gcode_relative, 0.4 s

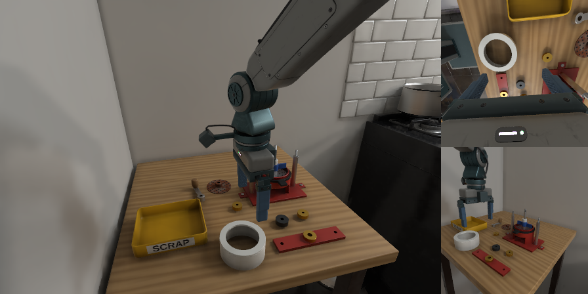R 477 17 109, 0 -1 -100, 100 0 0, 110. Camera 93 159 407, 90 -18 -41, -22 -98 -4

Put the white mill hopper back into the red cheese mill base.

G91 G1 X-32.2 Y26.1 Z-35.8
